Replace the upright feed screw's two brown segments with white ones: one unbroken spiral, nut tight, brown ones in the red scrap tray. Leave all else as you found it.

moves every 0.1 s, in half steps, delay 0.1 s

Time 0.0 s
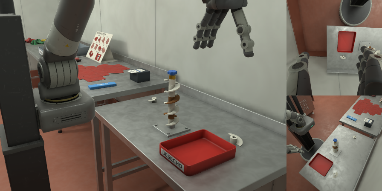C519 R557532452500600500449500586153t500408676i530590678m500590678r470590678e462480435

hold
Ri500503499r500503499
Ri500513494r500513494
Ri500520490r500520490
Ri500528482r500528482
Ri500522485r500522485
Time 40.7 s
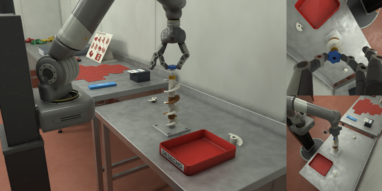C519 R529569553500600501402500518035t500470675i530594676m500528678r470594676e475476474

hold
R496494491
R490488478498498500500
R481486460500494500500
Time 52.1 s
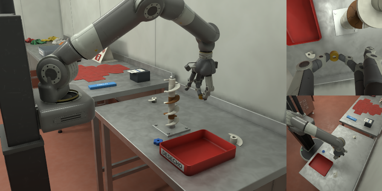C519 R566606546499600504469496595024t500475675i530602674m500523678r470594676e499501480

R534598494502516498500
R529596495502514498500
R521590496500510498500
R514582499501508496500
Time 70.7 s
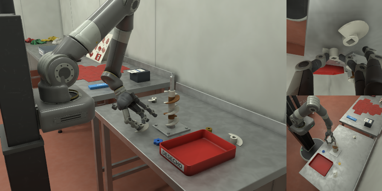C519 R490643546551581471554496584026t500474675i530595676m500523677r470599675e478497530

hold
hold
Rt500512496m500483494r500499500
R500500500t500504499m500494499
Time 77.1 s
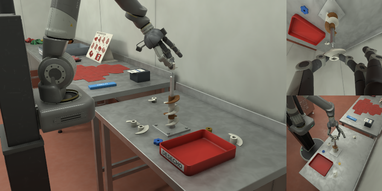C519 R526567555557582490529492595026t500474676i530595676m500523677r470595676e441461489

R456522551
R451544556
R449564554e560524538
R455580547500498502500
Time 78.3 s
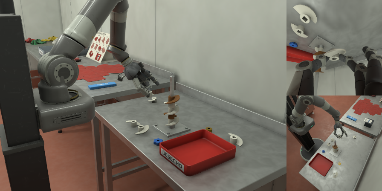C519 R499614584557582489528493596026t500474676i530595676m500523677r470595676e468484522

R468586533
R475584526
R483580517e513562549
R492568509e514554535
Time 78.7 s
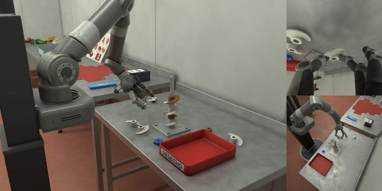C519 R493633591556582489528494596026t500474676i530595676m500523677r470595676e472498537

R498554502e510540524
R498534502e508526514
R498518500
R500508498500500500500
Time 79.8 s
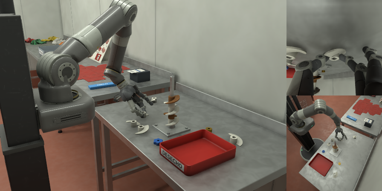C519 R492645591556582489528494596029t500473676i530595676m500525678r470595676e474508544

Rt500496500m500503500
Rt500493500i500514493m500507500r500514493
Ri500520489m500506500r500517491
Rt500496500i500522486r500517490
Ri500515489r500516489
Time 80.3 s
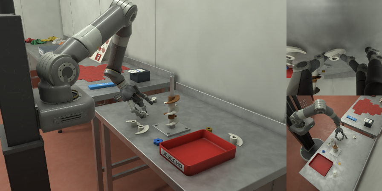C519 R492645591556582489528494596041t500467676i530606671m500531678r470605671e474509544

R500498500i500511491r500514490
R496488501r500511492
R491476502i500504496
R485456503i500502498r500502498
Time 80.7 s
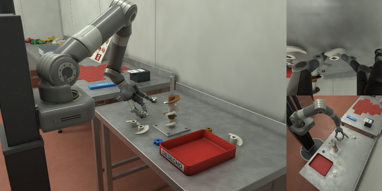C519 R492644592556582489528494596044t500465676i530622659m500532678r470623659e474508544

R481436503500502500500
R494422491500504500500i500501499r500502498
R511418476500508500500r500503497e493444450
R532424457498512500500
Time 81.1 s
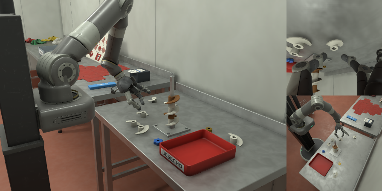C519 R489630591556582489529493596044t500465676i530624657m500533678r470622659e470498539

R551432446498514500500
R560436442498516502500
R562436440498516502500
R560438440498516500500r500504496
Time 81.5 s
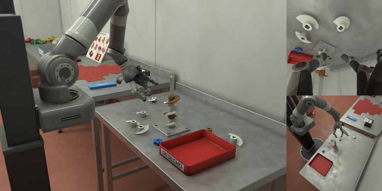C519 R499614580555582483538494592044t500465676i530624657m500533678r470622659e470486524

R558438440498516500500e489462439
R560440440500514500500e490466441
R562450440500514500500e489472451
R559480446498512500500e502490470
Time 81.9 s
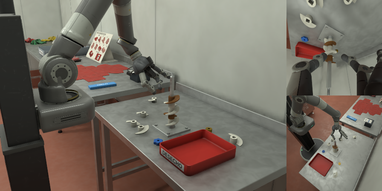C519 R512600567552582477548494587044t500465676i530624657m500533678r470622659e467477510

R555510455498508498500e517506483
R547534468
R535542476
R521536484500500500500
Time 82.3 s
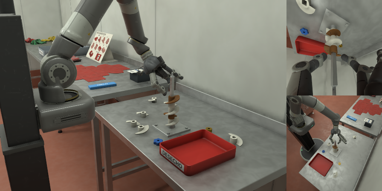C519 R524601556551582473554495584044t500465676i530624657m500533678r470622659e470477505

R512524490
R507512495
hold
hold
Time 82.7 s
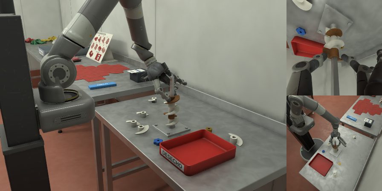C519 R528607554550582473554495584044t500465676i530624657m500533678r470622659e474480506

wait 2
Rt500504500m500496500r500503498
Rt500512500m500488500
Rt500512500m500488500
Rt500512500m500488500
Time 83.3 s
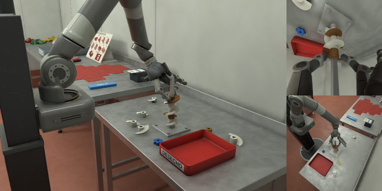C519 R528607554551582473554495584037t500468676i530624657m500529678r470623658e474480506

Rt500502499i500500501m500496498
R500500500t500507497i500498503m500487495r500494505
Rt500513494i500493506m500479490r500493506
Rt500515494i500493506m500478491r500493506
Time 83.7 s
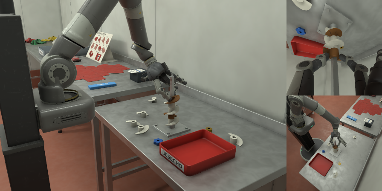C519 R528607554551582473554495584028t500473676i530625657m500524678r470624658e473480506

R500498500t500516494i500492506m500476491r500492506
R500488500i500492506r500492506
R500476500i500492506r500492506
R500454500i500492505r500492505
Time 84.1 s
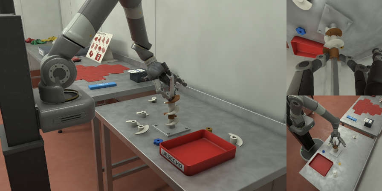C519 R528606554551582473554495584026t500474676i530615664m500523678r470614665e473479506

R500436500i500492505r500492505
R498422500i500492505r500492505
R500416502i500492505r500492505
R500414500i500492505r500493503
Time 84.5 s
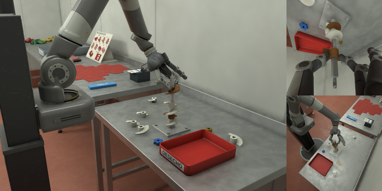C519 R528593554551582473554494584026t500474676i530606671m500523678r470605672e465473501

R500416500e460476476
R500420502e465480479
R500430500i500499500r500497501
R500448500
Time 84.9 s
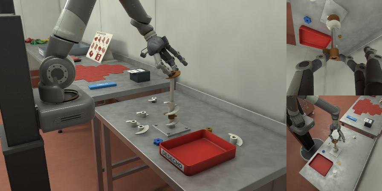C519 R528574554551582473554494584026t500474675i530598675m500523678r470597675e456467496

R500470500
R502486500i500498500
hold
Ri500497501
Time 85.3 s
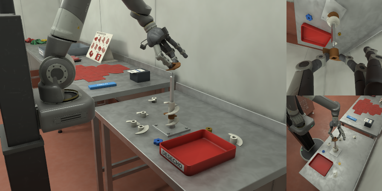C519 R528566554551582473554495584026t500474675i530597675m500523678r470595676e451465495

hold
R500502498
R502500490500502500500
R506500477500504500500
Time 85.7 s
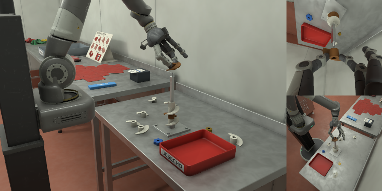C519 R528566554551582473554495584026t500474675i530595676m500523678r470595676e451465495

R512504457500506500500
R515510440500510500500
R518520424500512500500
R522532417500514500500
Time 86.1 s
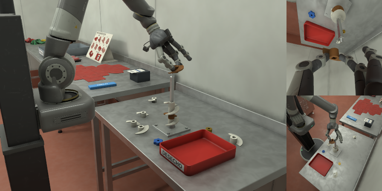C519 R531568543549582470559495581026t500474675i530595676m500523678r470595676e449464492

R522544415500514500500
R521556420500514500500
R519564428500514500500
R518570434498514500500e545516490
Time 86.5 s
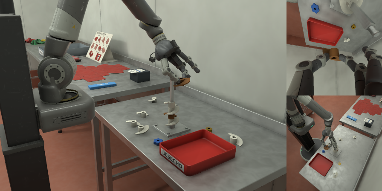C519 R535579524545582465568495574026t500474675i530595676m500523678r470595676e450464489

R516572434500514500500e551520489
R516572434500514500500
R516572436500512500500
R516574438500512500500
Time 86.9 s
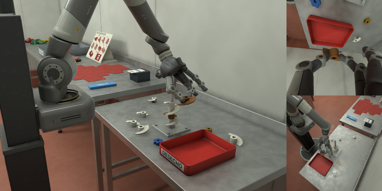C519 R539595509541582459575495566026t500474675i530595676m500523678r470595676e461468487

R516572436500514498500
R516572434500514498500
R516572434500512500500
R518574436500512500500e556542482
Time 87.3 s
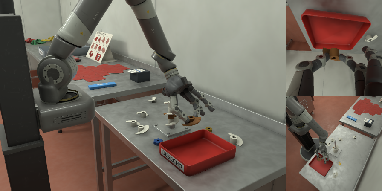C519 R543612495536582455582495557026t500474675i530595676m500523678r470595676e473475486

R517574442500512500500e558546482
R514574446500510500500
R509574461500508498500
R505572474
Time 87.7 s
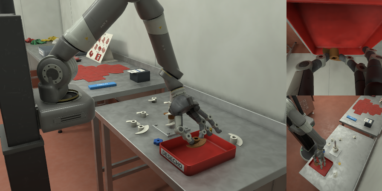C519 R546629482532582452587495550026t500474675i530595676m500523678r470595676e486485483

R504560489500502500500
R501546496
R500530500
R500518500
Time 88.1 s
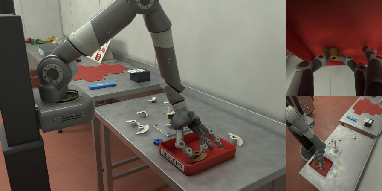C519 R547641479531582451588495548026t500474675i530595676m500523678r470595676e495495484

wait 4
R500500500t500508498m500488496
Rt500499500m500499500
Rt500498500m500501500
Rt500497500m500502500
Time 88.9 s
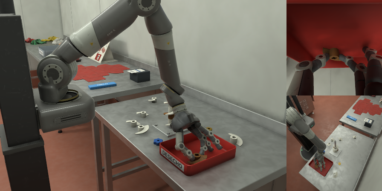C519 R547643479531582452587495548027t500474676i530595676m500524678r470595676e496496484

Rt500497500m500503500
Rt500493500i500509496m500507500r500508496
Rt500494500i500517491r500519490
Ri500517491r500520488
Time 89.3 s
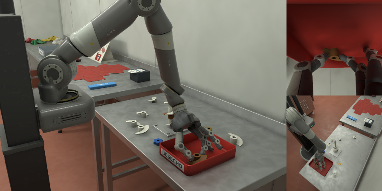C519 R547643479531582452587495548038t500468676i530599674m500529678r470599674e496496484

Ri500516489r500518488
Ri500514489r500513490
R498494502i500511491r500509493
R497484506i500508494
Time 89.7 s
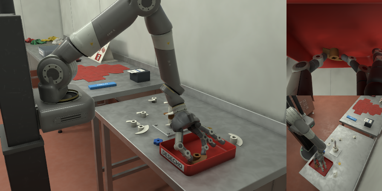C519 R547643479531582452587495548044t500465676i530618662m500532678r470621660e496496484

R492466513i500504497r500502498e480476496
R486446522r500502499e466462498
R478430529500498500500e453448501
R467426535500494500500i500502498e444442504
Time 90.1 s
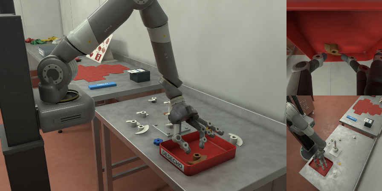C519 R544633483532582452587495549044t500465676i530623659m500532678r470625657e491491484

R455428536500490500500
R441430542500486500500
R430432546500482500500r500501499
R427434545500480500500
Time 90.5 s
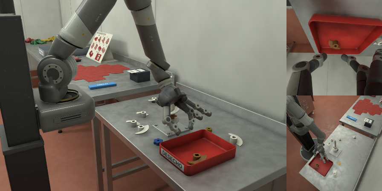C519 R533617492537582456582494557044t500465676i530623659m500532678r470624658e476477485

R429436546500482500500
R429436546500482502500
R427436545500480502500r500502498
R427434545500480500500
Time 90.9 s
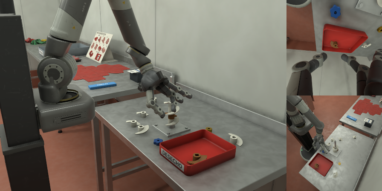C519 R517603502543582462572493569044t500465676i530623659m500532678r470623658e454465487

R428436550500482500500
R431440556500482502500
R441448568500482502500
R452458583502482502500
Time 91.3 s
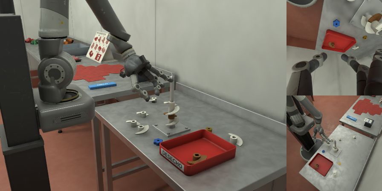C519 R501589514550581469561493579044t500465676i530623659m500532678r470623659e426459487

R466472595502484502500
R481484604500486502500
R499500606500488502500
R518516603502486500500
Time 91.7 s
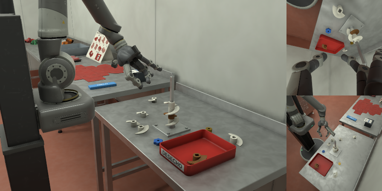C519 R495583535553581475551493586044t500465676i530623659m500532678r470623659e423459488

R539530588502482500500e613526535
R559544566502480500500
R576556542502480498500
R583562525502480498500
